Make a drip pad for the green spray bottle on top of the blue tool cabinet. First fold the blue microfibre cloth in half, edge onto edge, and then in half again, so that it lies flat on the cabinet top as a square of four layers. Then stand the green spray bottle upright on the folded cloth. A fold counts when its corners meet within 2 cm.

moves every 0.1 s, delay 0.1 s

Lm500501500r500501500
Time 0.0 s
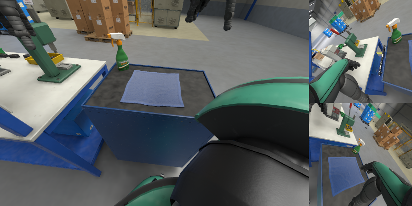C545 R538509343501600500437501578096t515488623i521606624m504606625r487607622l472604602e611509287 L425519327500600500563500423096t515512623i521394624m504394625r487393622l472396602e403503238

R500501500t500506501i500494501m500494500r500494500l500496502 L501501500500502500500t500494501i500506501m500506500r500506500l500504502
R500504500501499500500t500511501i500489501m500488500r500488500l500491504 L503503501501504501500t500489501i500511501m500512500r500512500l500509504
R500509500501497500500t500511501i500488501m500488500r500488500 L505508503501507502500t500488501i500512501m500512500r500512500
R501515500501496499500t500512500i500488500m500488500r500488500 L508512504501511502500t500487500i500512500m500512500r500512500l500504502
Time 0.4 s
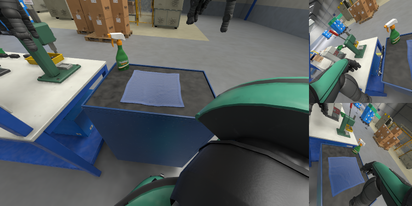C545 R538510343501600501436500577086t515496624i521596626m504598625r488598622l472598605e611510286 L426521327499600501560502420085t515504624i521404626m504403625r488402622l472402605e403504238

R501519500502495499500t500512500i500489500m500488500r500488500l501495503 L511516505502515503500t500488500i500511500m500512500r500512500l501506503
R501521500502494500500t500512500i500489500m500488500r500488500l501490503 L513518506503517503500t500488500i500511500m500512500r500512500l501510503
R500520499502494500500t500512500i500489500m500488500r500488500l501485503 L512517506503517503500t500488500i500511500m500512500r500512500l500515502
R500518499502494499500t500511500i500489500m500488500r500488500l500485501 L510514505503517503500t500489500i500511500m500512500r500511500l500514501
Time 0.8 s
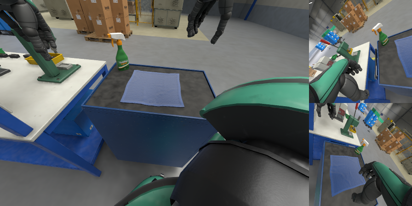C545 R538519343501600503430499572057t515511624i521582626m504583625r488583622l473588609e613514284 L431528330495600505541506409056t515489624i521418626m504418625r488418622l473412609e400508237

R501516500502494499500t500509500i500495500m500495500r500495500l500489500 L509513504502518503500t500498500i500501500m500501500r500505500l500508500
R501516500503494499500t500502500i500495500m500495500r500496500l500497500 L509514504502518503500t501486498i500507499m500504499r500504500l500505500
R501516500503494499500t500502500m500498500l500498500 L510515505503518503500t500498500i500503500m500503500l500503500e494510496
R501517500502494500500t500502500i500497500 L510515505503518503500t500501500i500501500m500501500
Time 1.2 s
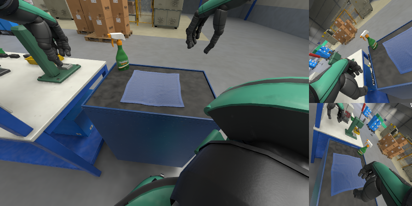C545 R539526343502600507424497565039t515519624i521573626m504574625r488574622l473576609e615518280 L435534332492599510515511402036t516477624i521426625m504425625r488426622l473424609e398514236

R501518500502494500500t501509498i500494499m500497499 L510515505503518503500t500491498i500507499m500504499
R501519500502494499500t500502500i500499500m500499500 L511516505503517503500t499500500i500501500m500501500
R500519500502494499500t500499500i500502500 L511516505503517504500
R501519500502494499500m500501500 L511516505502518504500
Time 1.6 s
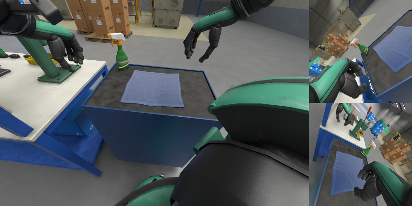C545 R539534343502600510418496558031t515524624i521570625m504571625r488573622l473575609e616521276 L439541335490598516488515402030t515475624i521430625m504428625r488427622l473425609e396519235

R501518500503494500500m500501500 L511517505502518503500
R501518500503494500500 L510516506503518503500t500501500
R501519500502494499500 L510516505503518503500
R501519500502494499500 L511516505502517503500
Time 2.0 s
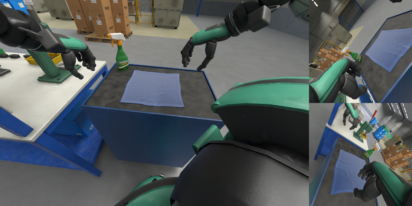C545 R539542344502599514413495550036t515522624i521572625m504572625r488573622l473575609e617523272 L444548338489597523461517409035t515478624i521428625m504428625r488427622l473425609e395525236

R500519500502494499500 L511516505502517503500e501510503
R501519500502494499500 L510516506503518503500e502510504
R501519500502494499500 L510516506503518503500
R501519500503494500500 L510516505503518503500
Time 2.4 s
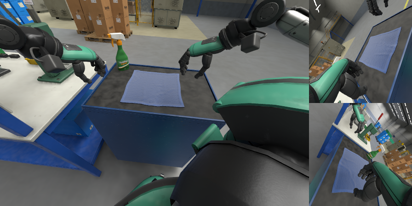C545 R539549344502599516410495543036t515522624i521573625m504572625r488573622l473575609e617525270 L448554340491596528441517421035t514478624i521428625m504428625r488427622l473425609e396530237

R501519500502494500500 L511517505502518504500
R501519500502494499500 L511516505503518504500
R501519500502494499500 L510516506503518503500
R501519500503494499500 L510516506502518503500
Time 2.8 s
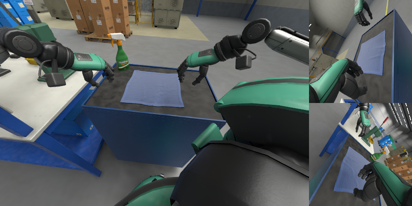C545 R540559344501598520406494533036t515522624i521573625m504572625r488573622l473575609e617527267 L453562343495594534419516443035t514478624i521428625m504428625r488427622l473425609e398536241

R501519500503494499500 L510516505502517504500
R501519500502494499500 L510516505503517504500
R501519500502494500500 L510516505503518503500
R501519500502494500500 L511516506503518503500
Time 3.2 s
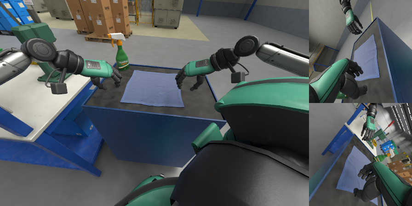C545 R540567344500597523403494524036t515522624i521573625m504572625r488573622l473575609e617528266 L458569345499593538407513467035t514478624i521428625m504428625r488427622l473425609e403542246

R501519500502494499500 L510516506503518504500
R501519500502494499500 L510516506503518504500e515504514
R501518499502494499500 L509515505502517503500
R501516499502495499500 L508513505502514503500
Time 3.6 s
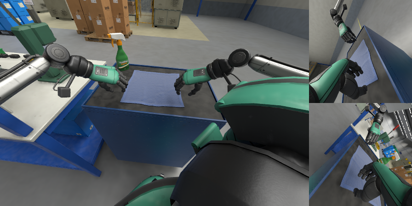C545 R540574344499597526401494516036t515522624i521573625m504572625r488573622l473575609e617529266 L462575347504591541401509490035t514478624i521428625m504428625r488427622l473425609e409545251

R501512500502496500500 L506510504502511503500
R500508500 L504507502501508502500
R500504500500499500500 L503504501
L501501500500501500500
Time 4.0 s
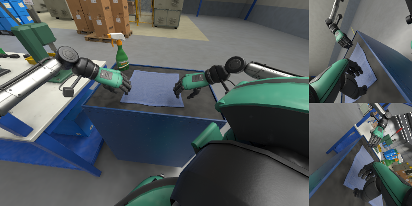C545 R540580344497596528401494510036t515522624i521573625m504572625r488573622l473575609e617530266 L465580349508591542400505508035t514478624i521428625m504428625r488427622l473425609e415546256

hold
hold
hold
R498503498 L504503499
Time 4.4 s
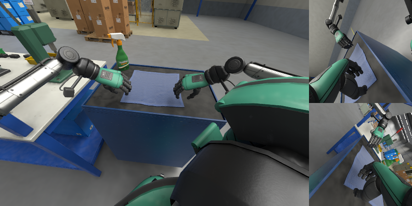C545 R540580344497596528401495509036t515522624i521573625m504572625r488573622l473575609e617530266 L465580349509591541401505509035t514478624i521428625m504428625r488427622l473425609e415547256

R495508496 L508508498
R492513495 L511514497
R491517494501500499500 L512518497
R493517496 L511518498
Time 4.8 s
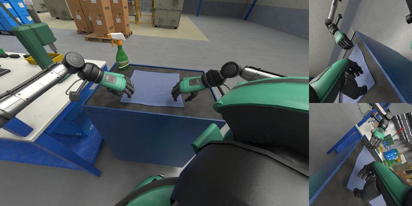C545 R538585343498596528401495509036t515522624i521573625m504572625r488573622l473575609e617529267 L468585348508591542401505509035t514478624i521428625m504428625r488427622l473425609e415548256

R496516497 L507516499500501500500
R498511499 L503512500
R499506500 L501507501
R500504500 L500504501i500499500
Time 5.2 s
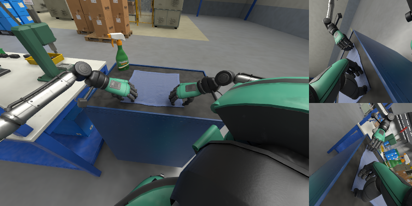C545 R536590342498596529401495509036t515522624i521572625m504572625r488573622l473575609e617528269 L471591348509591542401505509035t514479624i521429625m504428625r488427622l473425609e417552256

R500503501 Lt501500500
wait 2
Ri501500500r500499500 Lt502500501r500501500
Rt501504500i500495500m500495500r500495500l500496500 L501504502t501496500i501504500m500505500r500505500l500504500
R499503501r500495500
R498503501m500495500r500495500l500495500 L502504501t501495500m500505500r500505500l500505500
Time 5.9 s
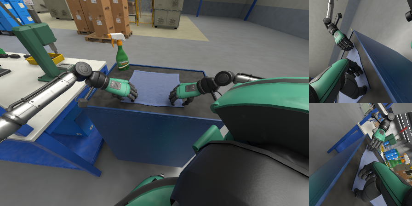C545 R536590342498596529401495509035t514521624i521572625m504572625r488572622l473575609e617528269 L471591349509590542401506509035t514479624i521429625m504428625r488428622l473425609e417552256

R498503501t501504500i500495500m500495500r500495500l500495500 L502504501i500504500m500505500r500505500l500505500
R498503501i500495500m500495500r500495500l500495500 L502504501t501496500m500505500r500505500l500505500
R498503501t502504500i500495500m500495500r500495500l500495500 L502504501500500501500t501496500i500503500m500505500r500505500l500505500
R498503501t501504500i501494500m500495500r500495500l500495500 L502504501t501496500i500503500m500505500r500505500l500505500
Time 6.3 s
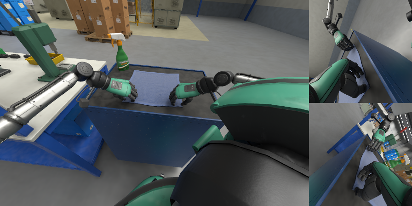C545 R535590342498596529401495509026t513525624i521567626m504565625r488565622l472568609e617528270 L472591349509590542401506510025t514474624i521433625m504435625r488434622l472432609e418552256

R498503502i501494500m500495500r500495500l500495500 L502504501t501496500i500503500m500505500r500505500l500506500
R498503502t501504501i500494500m500495500r500494500l500494500 Lt501496500i500503501m500505500r500505500l500506500
R499503501t501504501i500494500m500495500r500494500l500494500 L501504501t501496500m500505500r500505500l500506500
R499503501t501505500i500493499m500495500r500494500l500494500 L502504501t501495500i500503501m500505500r500505500l500506500
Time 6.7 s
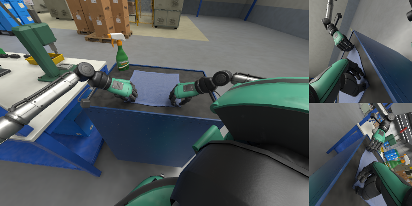C545 R534590343498596529401495509015t514529624i521561626m504558625r488558622l472561609e617528271 L473591348509590542401505510015t514470624i521437625m504442625r488441622l472439609e418552256

R499503501t501507500i500492499m500495500r500494500l500494500 Lt501495500i500505500m500505500r500505500l500506500
R498504501t501507500i500493500m500494500r500494500l500494500 L502504501t501495500i501505500m500505500r500506500l500506500
R498503501t501508499i500499499m500494499r500494500l501494500 L502505502t501495500i501505500m500505500r500506500l501506500
Rt501504499m500492499 L501505502t501495500i500505500m500506500r500505500
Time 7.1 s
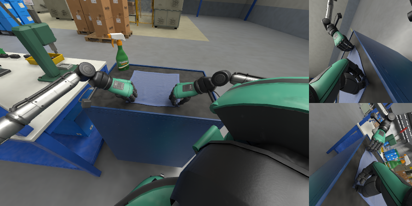C545 R533590342498596529401495509007t514532626i521555626m504554627r487551622l472553610e617528272 L474591348509590542401505510005t514465624i521442625m504448626r488448622l472447610e418552257

Rt502515496i500492498m500494497 Lt501493500i500505500
Rt504528490i499485496m501491495 Lt501489497i500504499m500504498
Rt505539482i498479491m502488492 Lt503474490i499512495m501509495
Rt505538481i498478490m502486492 Lt505462482i499519491m501513493
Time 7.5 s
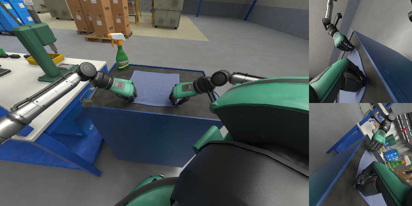C545 R533590343498596529401495509004t515535625i521553626m503554628r487547622l473549610e617527273 L475590348509590542401505510002t514465626i521446626m504450627r488453622l473451610e418552257

Lt505461480i499521490m501514492
R501501501 L498502501
R501494500498500500500t504537481 L498495499m498514492
R500483498 L498485497
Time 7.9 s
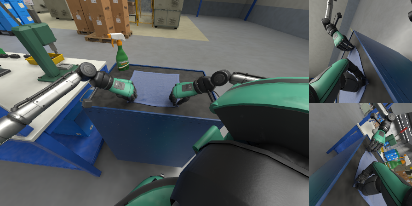C545 R533590342498596529401495509001t516537625i522553626m504553627r487547622l473549610e617528272 L475590348509590542401505510000t515462625i519446626m507449627r488453622l473451610e418552257

R499470495498500500500 L497471493
R499462491497500500500 L497462488
R500457488496500499500e501504494 L496458485
R500457487496499499500e500506497 L496458483499500500500e486480494
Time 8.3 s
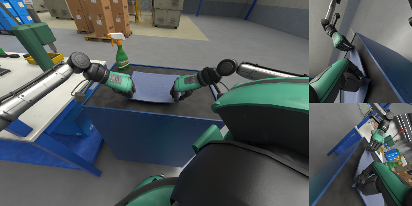C545 R533581340498597526401495509001t516538625i522553626m504554627r487547622l473549610e617528269 L474582346509590542401505510000t515462625i519445626m503451626r488453622l473451610e415548255

R500461487496499500500 L496461483
R500467488496500500500 L496467484
R500476490 L496476488
R500485493498500500500 L497486492
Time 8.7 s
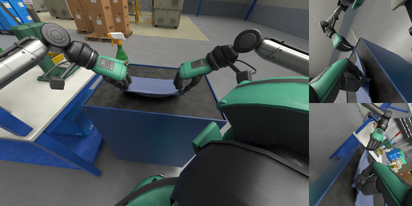C545 R533562334499598520400497509001t516538625i522553627m504554627r487547622l473549610e617529268 L473563338509591542401505509000t515461625i519445626m503451626r488453622l473451610e409541252

R500493497
L500499499
hold
hold
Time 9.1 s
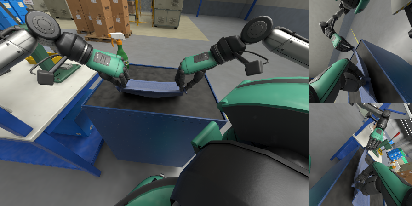C545 R533558332499598519400497509001t516538625i522553627m504554627r487547622l473549610e617529268 L472559336509591541401505509000t515461625i519445626m503451626r488453622l473451610e408540251

hold
hold
R501501506497500500500 L500500505502499500500
R501501515494500500500 L501501512504499500500
R502502526490500500500 L502502520506500500500
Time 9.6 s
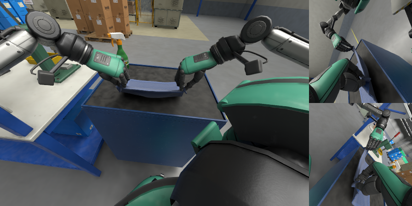C545 R533558333498599517400497509001t516538625i522553627m504554627r487547622l473549610e617529270 L472559337509590542401505509000t515461625i519445626m503451626r488453622l473451610e408540252

R503503534487500501500 L502503527508500500500
R504505538485500501500 L502504529510499499500
R504506539484500501500 L502505529511499499500
R503509538484500501500 L502508530511499499500
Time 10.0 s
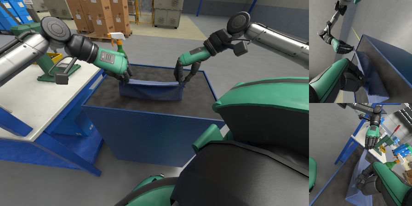C545 R534559345497600499401497510000t516538625i522553627m504553627r487547622l473549610e615527286 L473560347509585552401505509000t515461625i519445626m503451626r488453622l473451610e412541255

R503513538484500502500 L503511531511499499500e514506509
R504518536484500502500 L503516531511499499500e515508509
R504521534485500501500 L503521530510500499500e515508508
R503524531486500500500 L503525527510500499500e513506507
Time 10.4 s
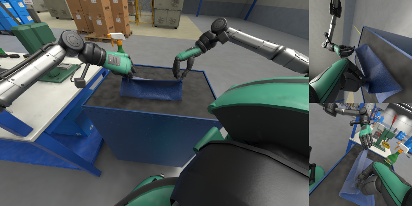C545 R535565361494596474401496510000t516538625i522554627m504553627r487547622l473549610e607528305 L474565361510576564401505509000t515461625i519445626m503451626r488453622l473451610e419545259

R503524528487500501500 L502525525509499499500e512503506
R503524524490500501500 L502525522507499499500e514502507
R503524521493501500500 L502525519505500500500e517502508
R502520517496501500500 L501520515504500500500e516501507
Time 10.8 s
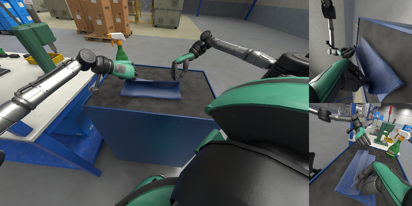C545 R536573371492590456401496510000t516538625i522554627m504553627r487547622l473549610e597532318 L476574371510568572401506509000t515461625i519445626m503451626r488453622l473451610e425546262

R502516512498500500500 L501515511503499500500e512500506
R501508506i497477489 L500508506e507500503
R500502501500500499500 L499502502501500500500e502500501
hold
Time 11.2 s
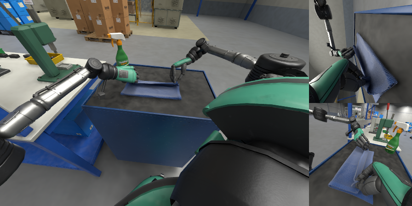C545 R537582378491587451401496511000t516538625i522554627m504553627r487547622l473549610e591534323 L476582377510565576401505509000t515461625i519445626m503451626r488453622l473451610e430547264

hold
R501499500500500500500
hold
R500500500t503531485i498480491m500489494r500503500l499502500 Lt504468484i501519492m502509495r500498500l499498500
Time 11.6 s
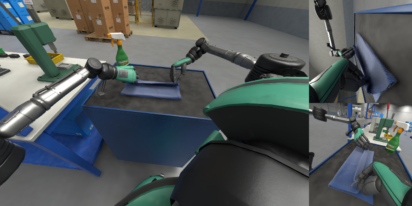C545 R537581378492587451401497511000t516539625i522554627m504554627r487547622l473549610e591534323 L476582377511564576401505509000t515461625i519445626m503451626r488453622l473451610e430546265

R500500501t501512494i499499498m500502497r499510501l498511501 L500499501t502487494i502504498m501495499r500493500l497488501
R500499502t500488500i500513499m500516498r499519501l498524501 L500499502t501511499i503485500m501484499r499477500l498480501
R500498502t500479501i502518500m501519498r499527501l500521500 L501498502t500520500i503484500m501480500r499475500l500477500e503494502
R500494502t500475501i501517498m501517500r501518499 L501494502t499524501i502482499m501484500r500482500l502485499e501491502
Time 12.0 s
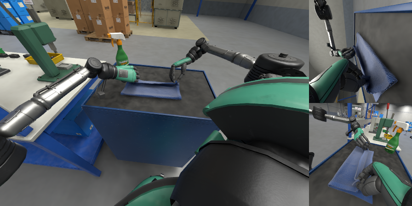C545 R537581378492587451401497511004t515540623i520559626m504558625r487556623l471561611e591535324 L476582378511564576401505509002t516460623i520441626m504445625r487444622l470440611e431546265

R500488501t500487500i500510499m501508500l502507499 L500488502t499514500i501491499m500488499r501492499l502491499
R500481501t500497500i500503499m500502500 L500482501t500504500i501497500l501496499
R501475501 L499475500i500501500m500496500r500499500
R501477499501500500500 L495474496500498499500
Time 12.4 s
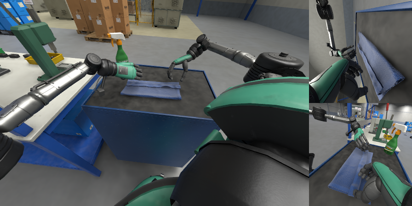C545 R537578379492587451401497511042t515518624i521575625m504575625r488574622l472575610e590534324 L476579379510564576401505509041t515482624i521425625m504428625r487426621l472424610e431542266

R502484497504500500500 L490476489499495498500
R502491495508500499500 L482479479498493497500
R501494493511499499500 L475479470497490496500
R501496493512499499500 L471480464497488495500
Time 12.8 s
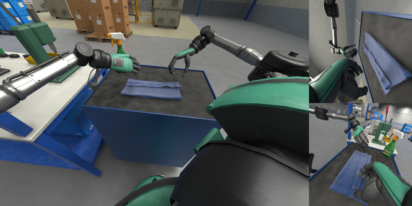C545 R538570378493590456401497511041t515519625i521575625m504575625r488574622l473576610e593532322 L472567374507565576400508503041t515481624i521426625m504425625r487425622l472423609e421538261

R502497492513500499500 L471480462497488494500e456478461
R503498492513500498500 L471481461496488494500e463474461
R504498492513500499500 L471481462496487494500e469472460
R504499492513500499500 L471482463496487494500e474471458
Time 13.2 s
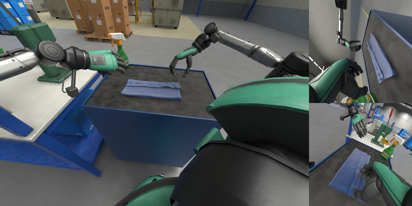C545 R539569376495596474400498510041t515519625i521575625m504575625r488574622l473576610e600530314 L459559359499568573403516484041t515481624i521426625m504425625r487425622l472423609e402529245

R503500491513500499500 L471482463496488494500
R503500491513499499500 L470483463495488495500
R504500491514499498500e514500477 L470485463495487495500
R504500491514500498500 L472489465496486494500
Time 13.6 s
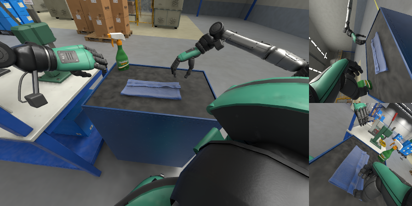C545 R540569373497600494400498509041t515519625i521575625m504575625r488574622l473576610e607528305 L445551342492572569409523465041t515481624i521426625m504425625r487425622l472423609e392518227

R504500491515500499500 L475492468496485493500e496477461
R504501492516500499500 L475494470495484493500
R504501493516500498500 L475495471495484494500
R503502492516500498500 L475497471495484494500
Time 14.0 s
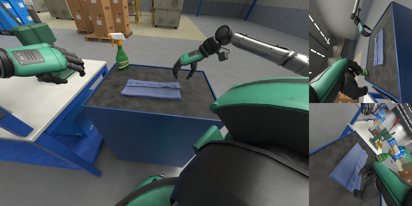C545 R542570371499599516400498508041t515519625i521575625m504575625r488574622l473576610e612528295 L434548328485577562422529445041t515481624i521426625m504425625r487425622l472423609e389509209

R503501492516499498500 L475497471495484493500
R503501492515499498500 L477498472495485493500
R503501493513500499500 L480498475496487494500e502501473
R503501495510500499500 L484498481497489496500
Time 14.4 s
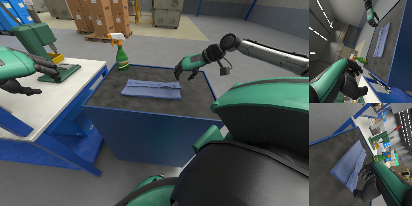C545 R543570369502593537400499507041t515519625i521575625m504575625r488574622l473576610e615527283 L424547317480582554437531429041t515481624i521426625m504425625r487425622l472423609e389508195

R502501497507500499500 L489498487498492498500
R501501499504500500500 L494499493498496499500
L497500498
hold
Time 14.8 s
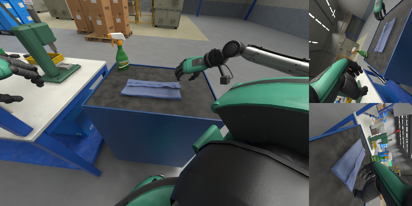C545 R544570367503587549400500507041t515519625i521575625m504575625r488574622l473576610e617527277 L418546309478585548450532420041t515481624i521426625m504425625r487425622l472423609e389508188

hold
hold
R500508499
R499517498500500499500
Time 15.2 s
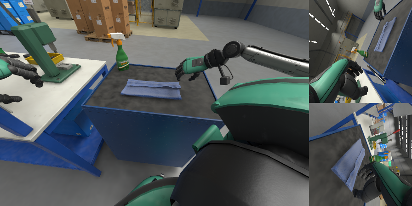C545 R544570367503587550400499507041t515519625i521575625m504575625r488574622l473576610e617527277 L418546309478585547450531419041t515481624i521426625m504425625r487425622l472423609e389508187

R499525498
R499529499
R499528500
R500523503
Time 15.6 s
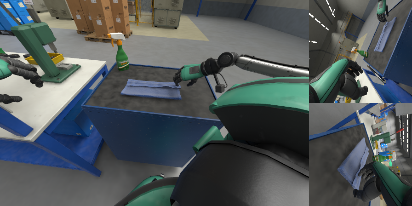C545 R544578366504587549400500507041t515519625i521575625m504575625r488574622l473576610e616526278 L418546309478585547450531419041t515481624i521426625m504425625r487425622l472423609e389508188

R501515507
R501508511
R501501514
R500495515
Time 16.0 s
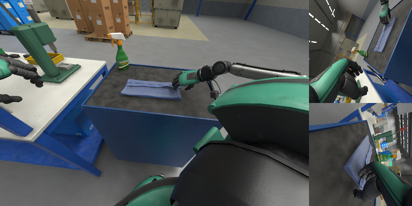C545 R544587369504587549400500507041t515519625i521575625m504575625r488574622l473576610e616527281 L418546309477585547450531419041t515481624i521426625m504425625r487425622l472423609e389508188

R501490514
R501488514
R501487516
R501486519
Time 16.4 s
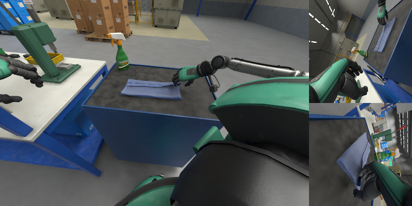C545 R544584376504587549400500507041t515519625i521575625m504575625r488574622l473576610e615528286 L418546309477585547450531419041t515481624i521426625m504425625r487425622l472423609e389508187

R502485521
R500485521
R496485519
R489485516498500500500
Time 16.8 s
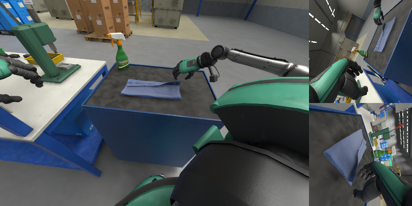C545 R544578384504587549400500507041t515519625i521575625m504575625r488574622l473576610e613529292 L418546309477585547450531419041t515481624i521426625m504425625r487425622l472423609e389508187

R475487510495500500500
R460491503492500500500
R450494500490500500500
R446495498489500501500
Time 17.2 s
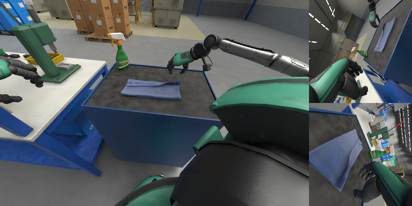C545 R534573389503590543400500507041t515519625i521575625m504575625r488574622l473576610e608529303 L418546309477585547450531419041t515481624i521426625m504425625r487425622l472423609e389508188

R445496498489500501500
R445497498489500501500
R445500498489500501500
R445504499489500501500e462503532
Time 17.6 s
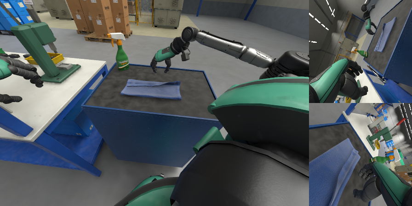C545 R514571387503596529400501507041t515519625i521575625m504575625r488574622l473576610e596531319 L418546309477585547450531419041t515481624i521426625m504425625r487425622l472423609e389508187

R445507499489500501500
R446508499489500501500
R452510498490500501500
R459508498492500501500
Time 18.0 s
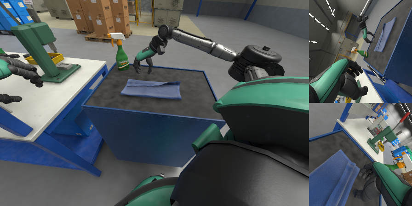C545 R490574386502599512400501507041t515519625i521575625m504575625r488574622l473576610e578533333 L418546309477585547450531419041t515481624i521426625m504425625r487425622l472423609e389508187

R470505499495500501500
R480503499497501501500
R491501499
R498500500500500500500
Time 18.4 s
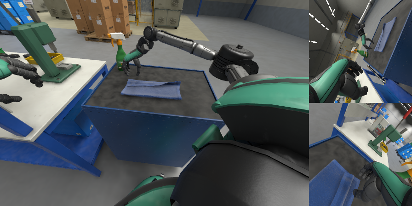C545 R474577385501600500400501507041t515519625i521575625m504575625r488574622l473576610e566535337 L418546309477585547450531419041t515481624i521426625m504425625r487425622l472423609e389508187

hold
hold
R507498497502502500500
R516497493504504499500
